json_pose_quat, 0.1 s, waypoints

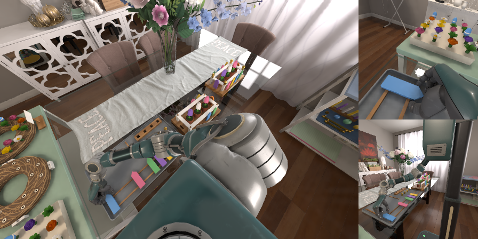R 333 236 21, -43 -1 -90, 1 100 -2, 22, tips 15 21 124, 15 73 126, 6 44 74, -10 40 66, -22 39 59. Base. Head -46 60. Camera 99 -48 755, 34 -36 -87, -72 -69 0
{"arm": {"position": [0.333, 0.236, 0.021], "rotation": [0.220, -0.005, -0.975, 0.008], "gripper": 0.022, "thumb": [0.015, 0.021, 0.124], "index": [0.015, 0.073, 0.126], "middle": [0.006, 0.044, 0.074], "ring": [-0.010, 0.040, 0.066], "little": [-0.022, 0.039, 0.059]}, "base": [0.000, 0.000, 0.000], "head": [-0.803, 1.051]}

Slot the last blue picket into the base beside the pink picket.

{"arm": {"position": [0.333, 0.236, 0.022], "gripper": 0.017, "thumb": [0.015, 0.023, 0.125], "index": [0.015, 0.070, 0.125], "little": [-0.021, 0.040, 0.058]}, "head": [-0.797, 1.049]}
